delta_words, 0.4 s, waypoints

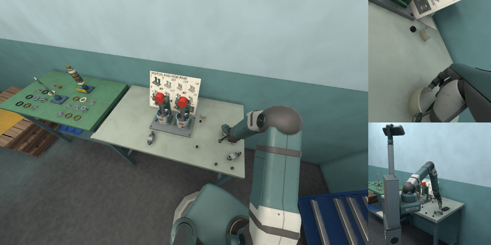R 308 810 456, 24 97 3, -13 0 99, 38, tips 15 11 124, 15 83 126, 6 43 74. Base. Head 40 55. Camera 841, 0 82 57, 100 0 0

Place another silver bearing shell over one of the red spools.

R right 0 tipaway 0 close 18t500507500i500492499m500500499 B500500500
